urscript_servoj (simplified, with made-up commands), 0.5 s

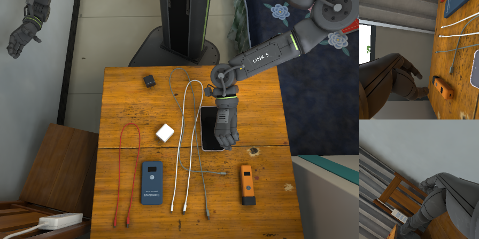R joints -16 46 -10 84 16 41 121, 455 -339 749, 49 85 17, 86 -51 4, 81, tips 13 -10 103, 18 89 104, 3 90 105, -11 90 102, -24 88 86. L joints 85 83 -123 124 -5 -71 71, 443 447 775, 20 64 -74, -97 1 -25, 11, tips 12 -23 104, 13 -56 105, 6 -36 62, -9 -33 56, -18 -32 50. Torso joints 611. Base. Camera 693 407 1551, -29 -16 -94, -47 88 0
right: servoj([-0.2871, 0.8088, -0.1702, 1.4680, 0.2724, 0.7239, 2.1101])
right: rq_move(0)
right: set_thumb([0.013, -0.010, 0.103])
right: set_index([0.018, 0.089, 0.104])
right: set_middle([0.003, 0.090, 0.105])
right: set_ring([-0.011, 0.090, 0.102])
right: set_little([-0.024, 0.088, 0.086])
left: servoj([1.4794, 1.4458, -2.1527, 2.1712, -0.0813, -1.2427, 1.2445])
left: rq_move(221)
left: set_thumb([0.012, -0.023, 0.104])
left: set_index([0.013, -0.056, 0.105])
left: set_middle([0.006, -0.036, 0.062])
left: set_ring([-0.009, -0.033, 0.056])
left: set_little([-0.018, -0.032, 0.050])
set_torso([0.611])
set_base([0.000, 0.000, 0.0000])

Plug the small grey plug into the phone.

right: servoj([-0.2880, 0.8090, -0.1695, 1.4684, 0.2727, 0.7243, 2.1101])
left: servoj([1.4796, 1.4466, -2.1525, 2.1726, -0.0817, -1.2435, 1.2441])
left: set_thumb([0.013, -0.022, 0.105])
left: set_middle([0.005, -0.036, 0.062])
set_base([-0.001, 0.017, 0.2768])
